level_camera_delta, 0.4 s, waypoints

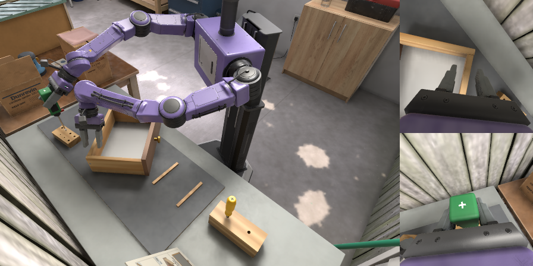R -599 642 739, -64 57 -52, -64 -1 77, 46. L -402 746 608, -2 90 -43, -100 -1 3, 45. Base. Camera 1624, 3 74 67, 100 -4 0

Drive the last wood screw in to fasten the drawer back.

R500503500500500499490 L500479511500500500500 B500500500
